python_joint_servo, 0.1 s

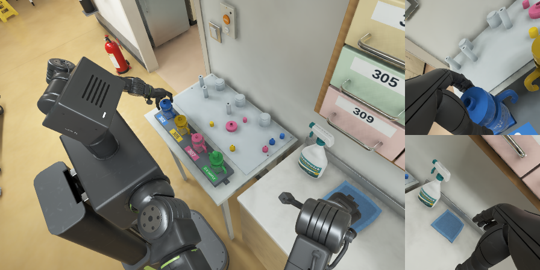R joints -65 76 93 125 87 -81 21, 376 -426 389, 0 0 -100, 100 0 0, 81, tips 13 -10 103, 18 89 104, 3 90 105, -11 90 102, -24 88 86. L joints 62 100 -102 119 35 -26 58, 362 439 103, -2 0 -100, -100 -5 2, 63, tips 13 -1 105, 20 -77 106, 6 -77 105, -8 -34 55, -18 -33 50. Torso joints 841. Base. Camera 101 -452 1009, 26 54 -80, 79 -60 -15
right.servo_j([-1.134, 1.325, 1.616, 2.181, 1.523, -1.414, 0.369])
right.gripper.move(0.081)
right.move_thumb(0.013, -0.010, 0.103)
right.move_index(0.018, 0.089, 0.104)
right.move_middle(0.003, 0.090, 0.105)
right.move_ring(-0.011, 0.090, 0.102)
right.move_little(-0.024, 0.088, 0.086)
left.servo_j([1.090, 1.738, -1.780, 2.080, 0.610, -0.460, 1.010])
left.gripper.move(0.063)
left.move_thumb(0.013, -0.001, 0.105)
left.move_index(0.020, -0.077, 0.106)
left.move_middle(0.006, -0.077, 0.105)
left.move_ring(-0.008, -0.034, 0.055)
left.move_little(-0.018, -0.033, 0.050)
torso.move(0.841)
base.move(0.000, 0.000, 0.000)

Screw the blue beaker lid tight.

right.servo_j([-1.134, 1.326, 1.615, 2.180, 1.522, -1.413, 0.369])
left.servo_j([1.180, 1.663, -1.864, 2.179, 0.374, -0.905, 1.668])
left.gripper.move(0.064)
left.move_index(0.021, -0.077, 0.106)
left.move_middle(0.006, -0.078, 0.105)
